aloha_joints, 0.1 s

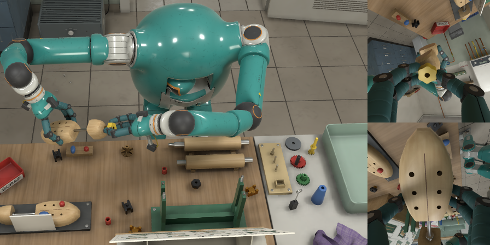R joints -15 86 71 108 -59 99 45, 351 -433 204, 19 43 -88, -91 41 0, 68, tips 0 -45 145, 12 42 147, -12 38 146. L joints 112 9 -36 67 -74 72 26, 422 -290 279, -40 -81 -43, 75 -55 35, 23, tips 0 20 145, 12 -22 147, -12 -19 146. Torso joints 369. Base. Camera 1357 -287 1408, -63 14 -77, 17 98 5
[1.949, 0.164, -0.623, 1.161, -1.293, 1.263, 0.459, 0.18, 0.000, 0.020, 0.145, 0.012, -0.022, 0.147, -0.012, -0.019, 0.146, -0.259, 1.494, 1.245, 1.887, -1.025, 1.732, 0.791, 0.54, 0.000, -0.045, 0.145, 0.012, 0.042, 0.147, -0.012, 0.038, 0.146, 0.369, 0.000, 0.000, 0.000]

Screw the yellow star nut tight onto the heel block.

[1.941, 0.151, -0.595, 1.163, -1.323, 1.279, -0.016, 0.07, 0.000, -0.002, 0.135, 0.012, -0.002, 0.140, -0.012, -0.002, 0.140, -0.259, 1.493, 1.247, 1.885, -1.022, 1.734, 0.788, 0.42, 0.000, -0.014, 0.139, 0.012, 0.018, 0.143, -0.012, 0.014, 0.141, 0.369, 0.000, 0.000, 0.000]
